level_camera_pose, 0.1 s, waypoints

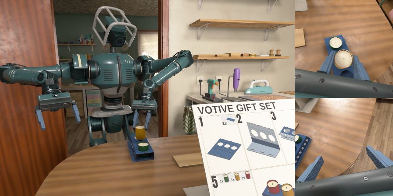R -320 205 626, 44 74 -51, -76 0 -65, 110. L -34 259 728, -18 75 -64, -96 1 28, 43. Base. Camera 362, 0 18 98, 100 1 0
R420551407544574449424500435110 L492565432482575436404501528043 B500500500

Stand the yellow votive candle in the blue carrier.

L492571431482574435404501527038 B501500500
